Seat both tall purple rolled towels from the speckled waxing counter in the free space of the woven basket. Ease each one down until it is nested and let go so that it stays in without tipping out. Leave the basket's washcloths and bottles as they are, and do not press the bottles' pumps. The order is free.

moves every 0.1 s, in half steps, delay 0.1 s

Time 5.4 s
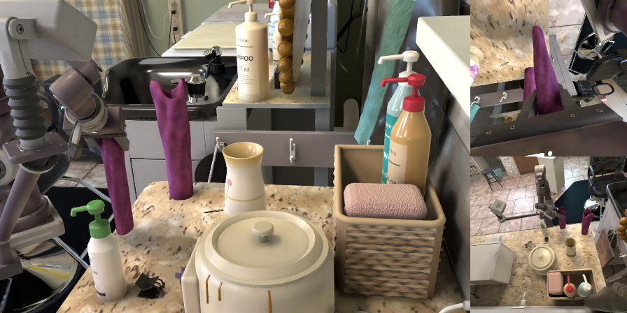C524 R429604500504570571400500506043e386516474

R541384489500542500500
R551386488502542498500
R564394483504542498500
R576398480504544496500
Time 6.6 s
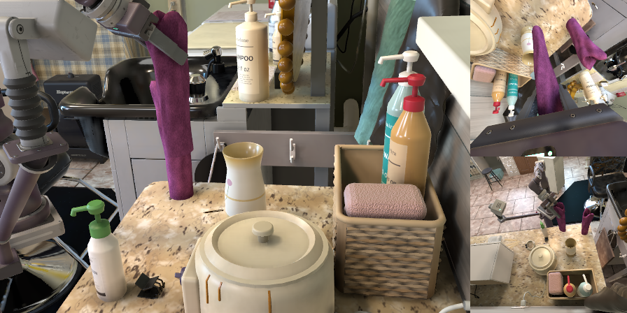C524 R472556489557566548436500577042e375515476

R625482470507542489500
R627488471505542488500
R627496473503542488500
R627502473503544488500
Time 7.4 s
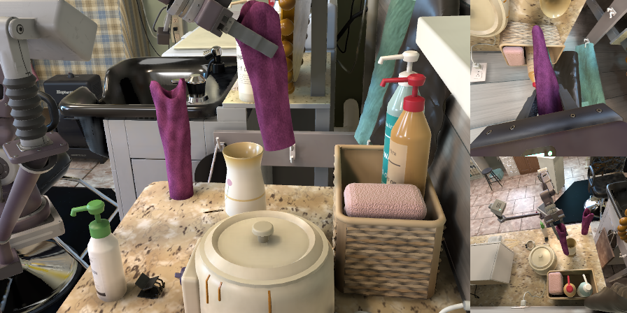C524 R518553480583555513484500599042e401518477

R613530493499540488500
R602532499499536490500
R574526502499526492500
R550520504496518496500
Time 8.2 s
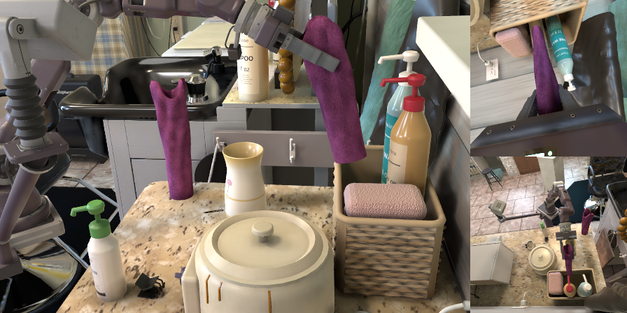C524 R546560479587547484518500598042e426533496

hold
hold
hold
R512508497
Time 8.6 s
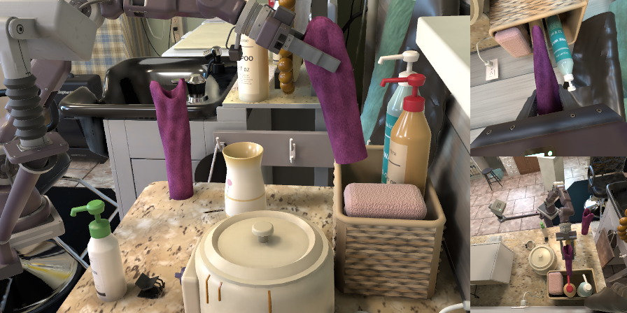C524 R546560479587547484518500598042e426533496

R529518494
R541542491502500504500
R545560492501500508500
R541576493503500512500
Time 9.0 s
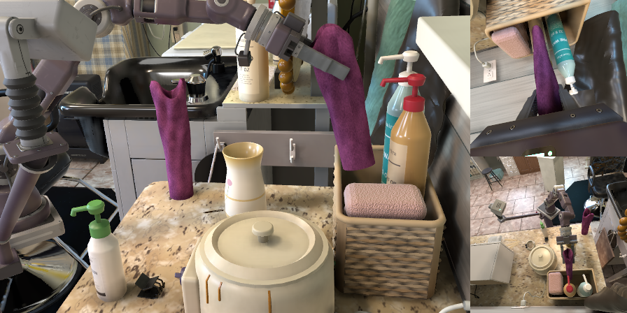C524 R552565478586549484518500598042e431536495

R535586495503500512500
R528588496503500512500
R528590498503500514500
R524590498503500514500
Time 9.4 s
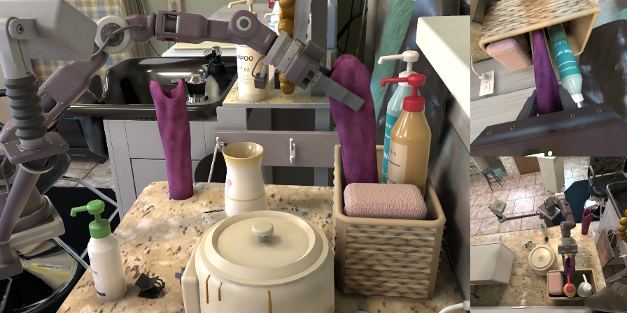C524 R557579477582555484518500598042e440544493

R522590498503500514500
R520592500503500512500
R518590498503500512500
R514578499503500510500
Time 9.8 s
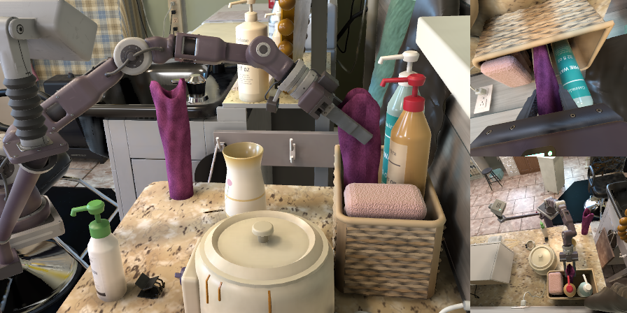C524 R562597477577562485519500598042e448554491

R510562499501500510500
R506546501
R504532500500500504500
R500516500502500502500
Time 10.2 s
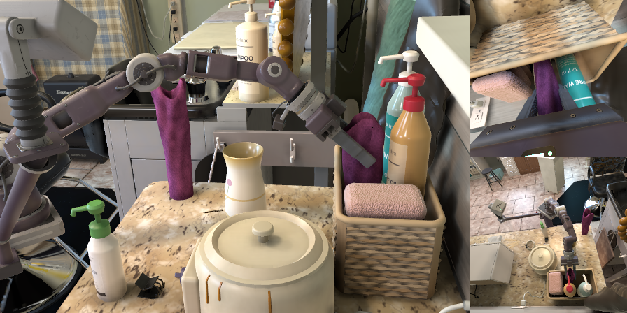C524 R564610477573567486519500598042e453563490

R500506500
hold
hold
R500500500500500500500
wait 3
R500500500500500500540
R500500500500500500540
R500500500500500500540
R500500500500500500540
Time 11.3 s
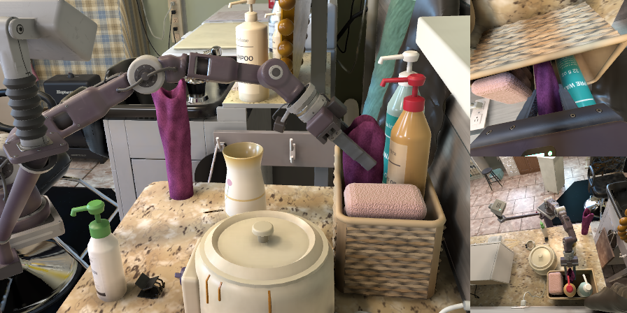C524 R565611477572568486519500598042e454564490

R500500500500500500540
R500500500500500500538
hold
hold
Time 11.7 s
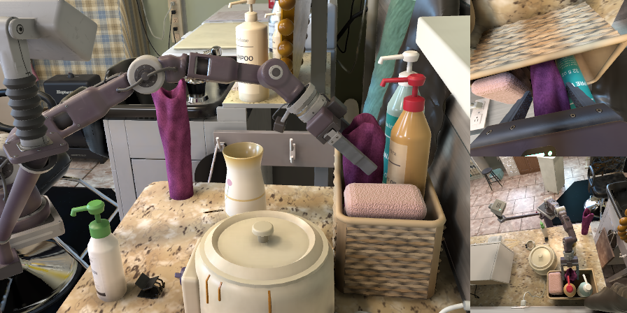C524 R565611477572568486519500598082e454564490

hold
hold
hold
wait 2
R488494503
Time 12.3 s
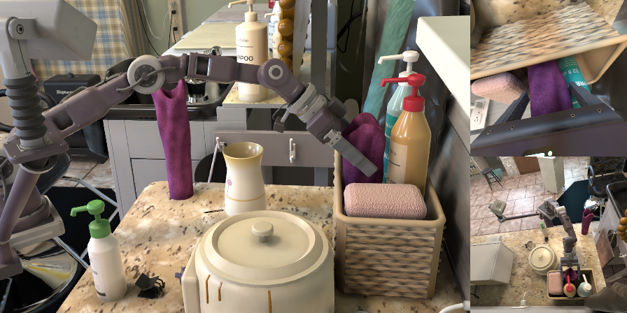C524 R565611477572568486519500598097e454564490

R473486506
R457470510
R443458511
R424442516500506502500
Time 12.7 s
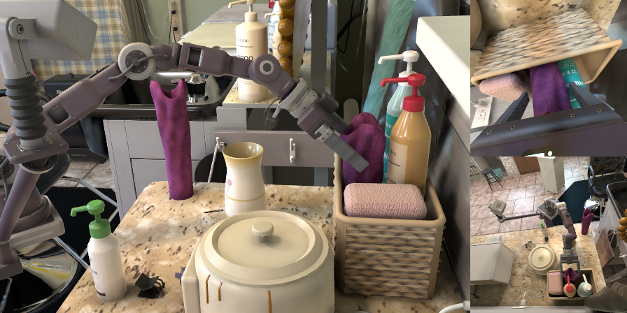C524 R559607478572567486519500598097e450557492

R408432520500512500513
R397430529500516500500
R393436533500518500500
R390444541500520500500
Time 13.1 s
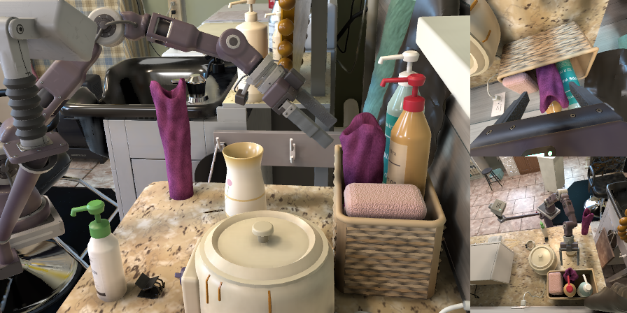C524 R542595482572567482525500597097e435542500

R389452549500522500500
R389462557500520500500
R390470563498520502500
R390480569498520502500
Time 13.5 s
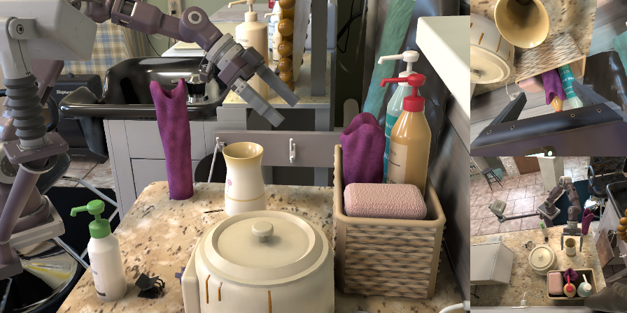C524 R521587491569567473537499593110e416533511

R393488573498520500500
R395494577500518500500
R399500580498518500500
R399504584498518500500
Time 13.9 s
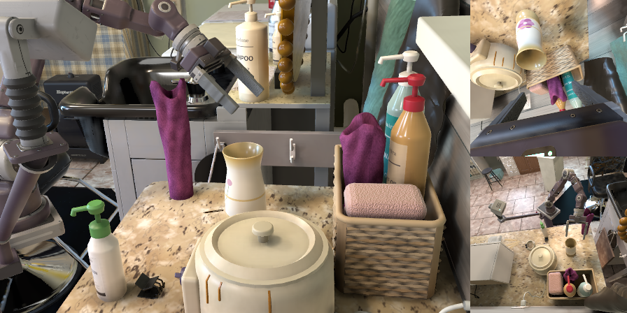C524 R501584504566567465548499588110e398532522

R400510586496516498500
R404514588496516498500
R404520590496516498500e446516522
R406522590496516498500e470496495
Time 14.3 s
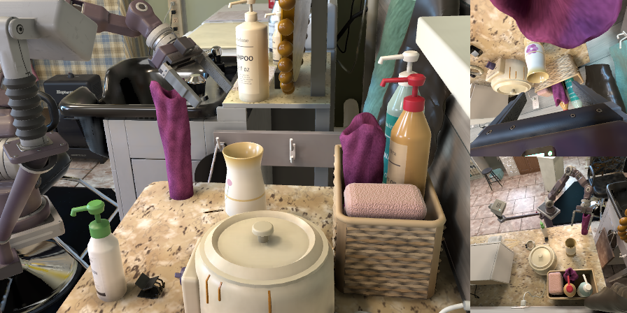C524 R483586519563565457557500582110e382536531

R408522589496516496500e487490489
R410524593495516494500e493506507
R412528593495514492500e494524528
R412530593493514491500e494538542
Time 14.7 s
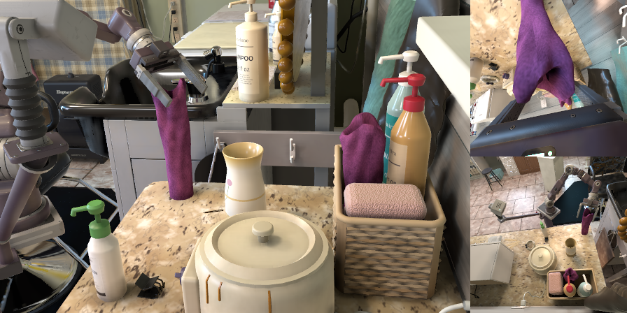C524 R466591536560561449565500576110e378536531

R414532591491514491500e500548548
R418530587491514491500e510554551
R427528580491512491500e516558550
R445522562493508493500e517550540
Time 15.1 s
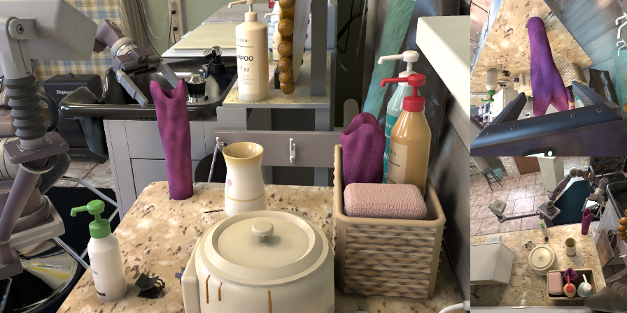C524 R450596552559554441571500570110e377544539

R462516541494506496500e516536527
R480510522496504498500e513522515
R489506511e511512507
Re508504503
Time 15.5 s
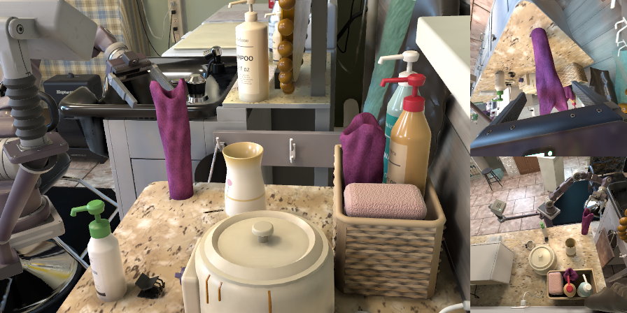C524 R443599559559550437573500568110e380551545

hold
hold
R509508491e511492493
R522518478e519482488
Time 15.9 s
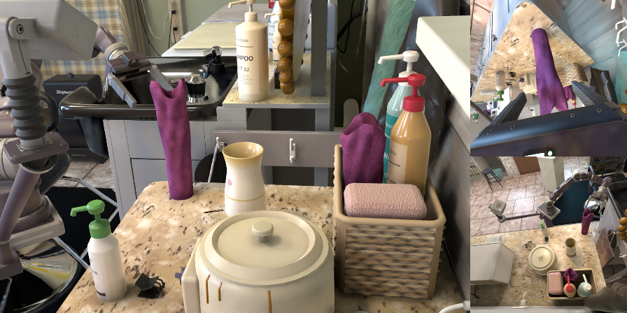C524 R443599559558550436574500568110e380552545

R540534455e526476480
R553544440e526476480
R560550431e526480480
R556548434500500500500e525486486
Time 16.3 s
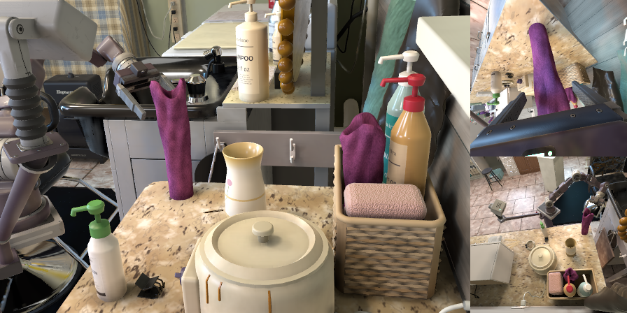C524 R451605551559550436574500568110e384548542

R545538448
R531526464500500500460
R518514481502500500460
R509506493500500500460
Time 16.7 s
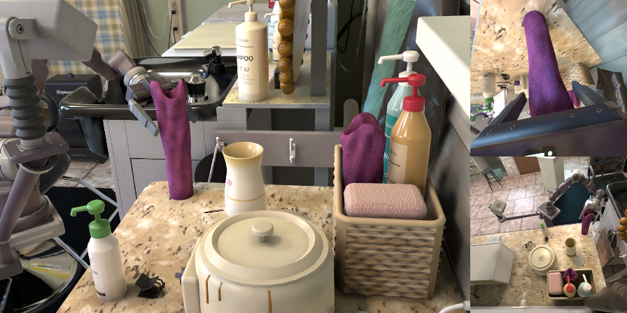C524 R458612542559550436574500568110e388546540

hold
R500500500500500500460
R500500500500500500460
R500500500500500500490
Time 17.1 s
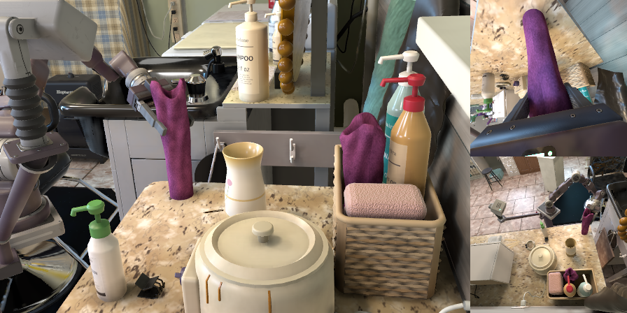C524 R460613541559550436574500568073e389546540

R500500500500500500490
R500500500500500500490
R500500500500500500490
R500502500500500500490
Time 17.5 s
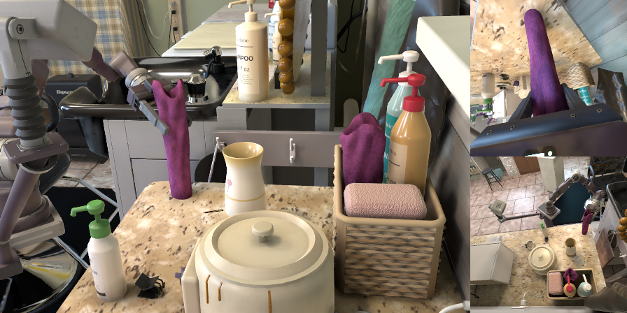C524 R460612541559550436574500568060e389546540

R500502500500500500490
R500502500500500500490
R500502500500500500490
R500502500502500500490
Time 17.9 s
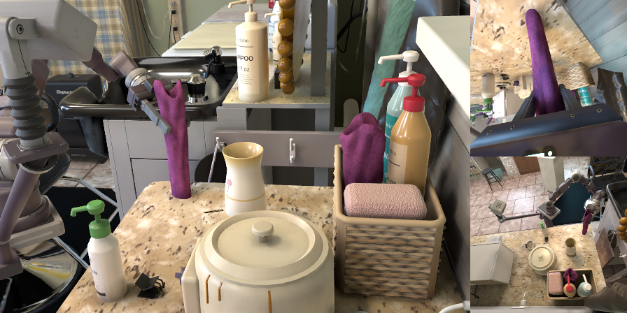C524 R460612541559550436574500568051e389546540

R500502500502500500490
hold
R500498500500498500500
R504488500500496500500
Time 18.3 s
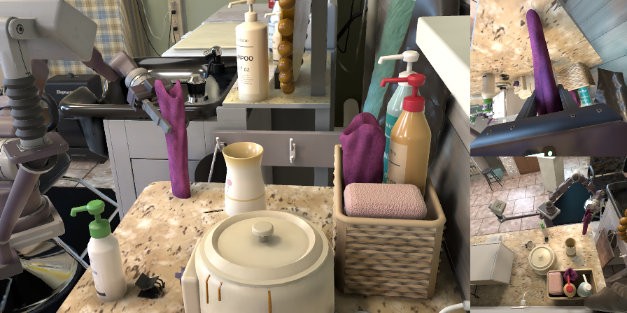C524 R459612541559550436574500568044e389546540

R510474499500490500493
R528454498498484498504
R547436494496476496500
R571428490496472496504
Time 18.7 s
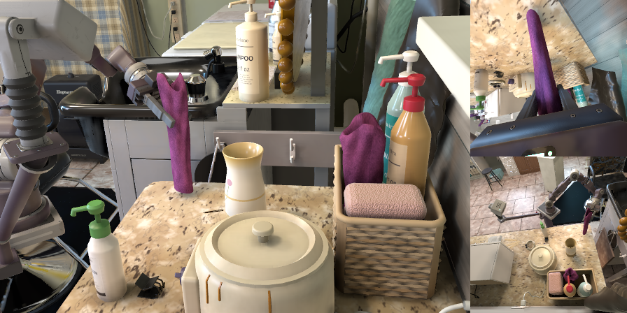C524 R463607541563549440568500573043e388543537

R590426485497468494500
R602430481495468492500
R604434479495468492500
R606438475495470492500
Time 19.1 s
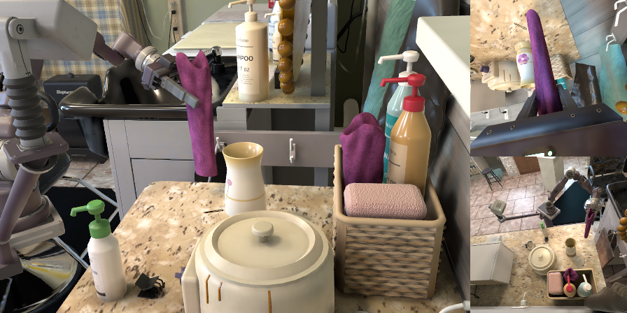C524 R479593538576545453553500585043e391535529

R609442473495470490500
R607446469495472490500
R607446467497474490500
R608448463497478490500
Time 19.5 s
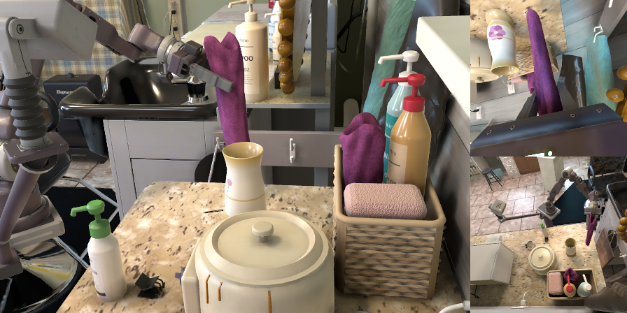C524 R499583533585539466537500593042e396531521

R608450461497480490500
R606454459497480492500
R604454455499482492500
R605454451499484492500
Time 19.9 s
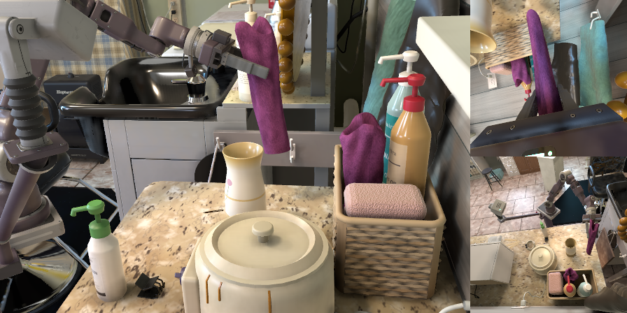C524 R519574526591534477524500597042e404530515

R605456449499486494500
R603456446499488494500
R599458444500490496500
R593462444500492496500
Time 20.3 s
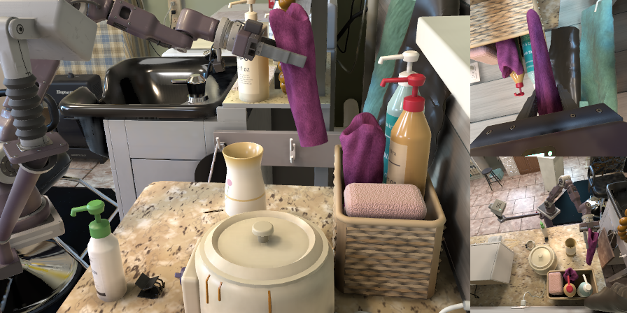C524 R538566517594531485516500599042e415532511

R585466447
R561474461500498498500
R542482473
R523490486
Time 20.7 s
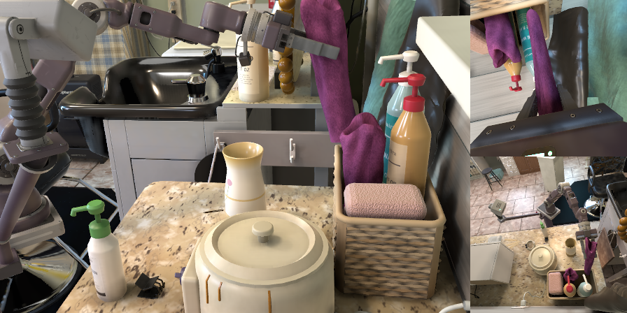C524 R552561508594530488513500599042e426536506

R513494491500500500500
hold
hold
hold
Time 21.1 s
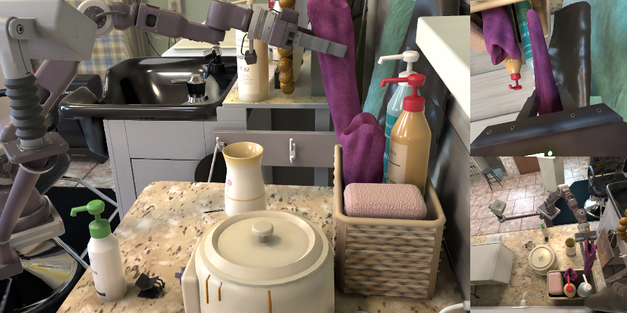C524 R555560506594531488513500599042e429538503

R512510497
R525524492500500502500
R537546489501500506500
R541562487501500508500
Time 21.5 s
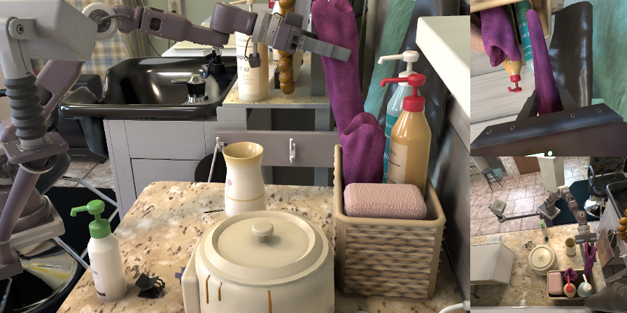C524 R558563505594531488513500599042e431539503

R541578489501500510500
R535586493501498512500
R526588496503498512500
R522590496503500512500
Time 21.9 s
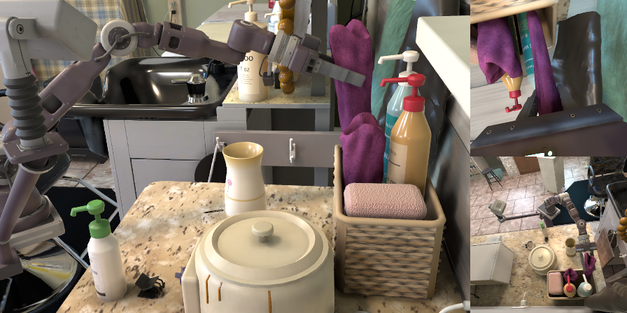C524 R565577503592538488513500599042e440547501

R520592498501500510500
R518592498501500510500
R514592497501500510500
R512588497501500510500
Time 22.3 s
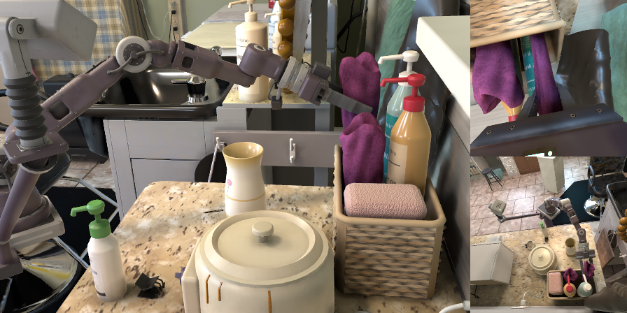C524 R569595503589544489513500599042e446556501

R508578499501500508500
R506562499501500506500
R504542498500500504500
R502530498500500504500
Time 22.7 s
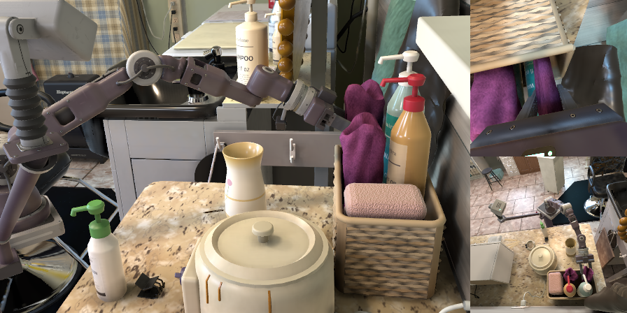C524 R570608503587549489513500599042e450563502

R500518500
hold
R500506500
hold
hold
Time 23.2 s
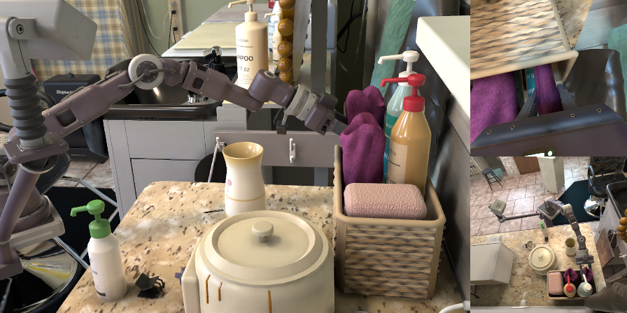C524 R571611502586549489513500599042e451565502

R500500500500500500500
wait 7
R500500500500500500540
R500500500500500500540
R500500500500500500540
R500500500500500500540
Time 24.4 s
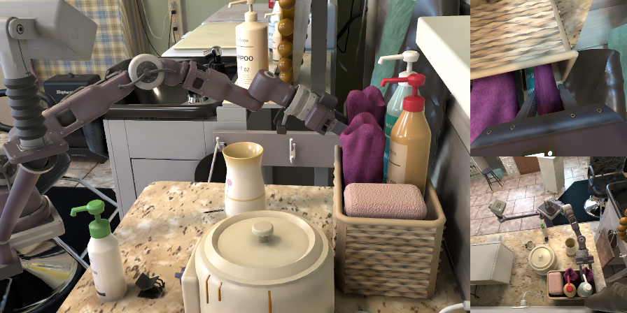C524 R571611502586550489513500599057e451565502

R500500500500500500531
hold
hold
hold
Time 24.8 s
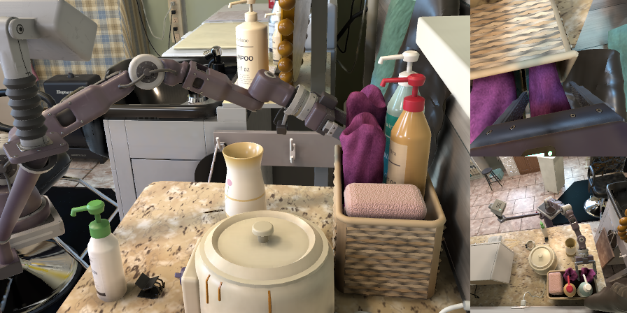C524 R571611503586550489513500599099e451565502

R498498500
R488492501
R478484504
R463472507
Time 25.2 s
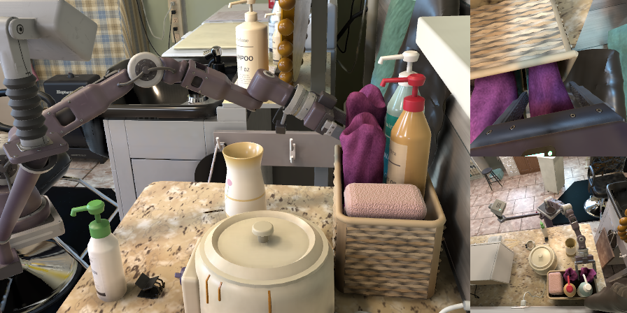C524 R569610502586550489513500599099e451564502

R453460506
R435442509
R423432510
R419428511
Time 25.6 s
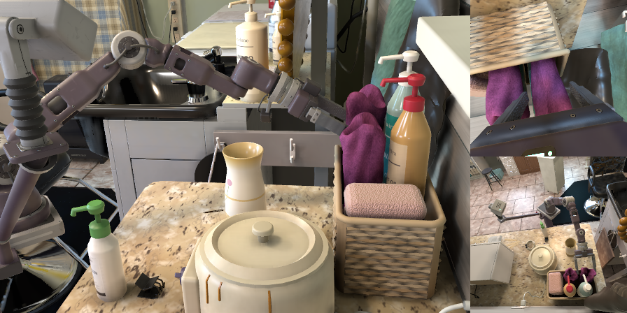C524 R562603504586549489512500599099e443555509

R427438510
R443452507
R461466505
R480484502
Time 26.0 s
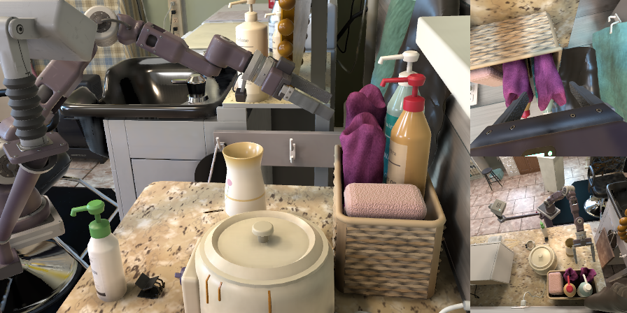C524 R547590505586549489512500599099e429543513

hold
hold
R500500500
hold
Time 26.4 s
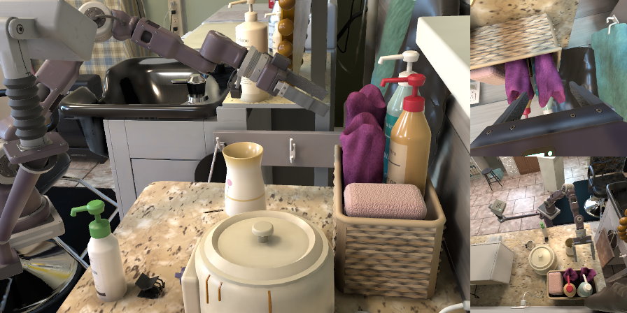C524 R546589506586550489513500599099e426541513

hold
hold
hold
hold
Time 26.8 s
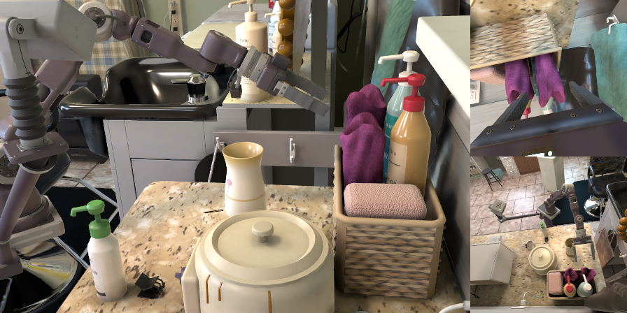C524 R546589506586550489513500599099e426541513

hold
hold
hold
hold
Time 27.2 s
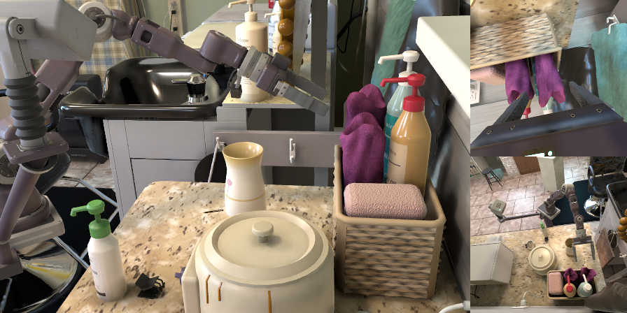C524 R546589506586550489513500599099e426541513

done
